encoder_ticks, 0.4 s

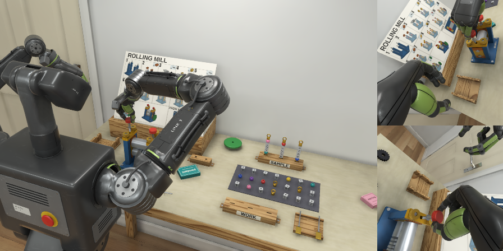R joints 124 23 -108 104 102 -43 1, 459 38 204, 28 -9 -96, 25 97 -1, 11, tips 14 30 124, 15 66 125, 6 45 63, -10 43 56, -22 42 51. L joints 96 63 -60 101 102 -87 -2, 454 262 272, 0 0 -100, -71 70 0, 35, tips 15 -22 124, 24 -71 125, 6 -72 125, -10 -40 66, -21 -39 59. Torso joints 368. Base. Camera -484 -546 821, 81 29 -51, 35 -94 2
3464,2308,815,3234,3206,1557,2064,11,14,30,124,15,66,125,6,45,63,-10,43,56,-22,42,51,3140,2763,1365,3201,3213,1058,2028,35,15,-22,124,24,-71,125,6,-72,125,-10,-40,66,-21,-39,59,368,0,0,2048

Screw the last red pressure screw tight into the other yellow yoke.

3458,2310,814,3236,3205,1561,2065,0,17,49,117,18,46,119,6,45,63,-10,43,56,-21,41,51,3140,2763,1366,3201,3213,1058,2029,35,15,-22,124,24,-72,125,6,-72,125,-10,-40,66,-21,-39,59,368,0,0,2048
